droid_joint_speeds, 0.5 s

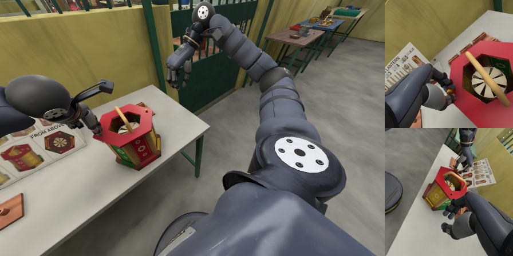R joints 81 66 -53 92 117 -95 -47, 481 -320 271, 0 0 -100, 17 99 0, 14, tips 15 32 124, 24 61 126, 7 61 125, -10 40 66, -21 40 59. L joints 104 21 -92 107 66 -86 86, 526 2 212, 0 0 -100, -100 2 0, 9, tips 15 -34 125, 24 -56 126, 6 -59 125, -10 -43 56, -22 -42 51. Torso joints 589. Base. Camera 109 -52 538, 49 -44 -75, -66 -75 0

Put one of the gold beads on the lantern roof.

[0.00, 0.00, 0.00, 0.00, 0.00, 0.00, 0.00, 0.86, 0.000, 0.000, 0.000, 0.000, 0.000, 0.000, 0.000, 0.000, 0.000, 0.000, 0.000, 0.000, 0.000, 0.000, 0.000, 0.00, 0.00, 0.00, 0.00, 0.00, 0.00, 0.00, 0.86, -0.002, 0.032, 0.008, 0.004, -0.022, 0.006, 0.000, -0.015, 0.004, 0.000, 0.000, 0.000, 0.000, 0.000, 0.000, 0.000, 0.000, 0.000, 0.000]
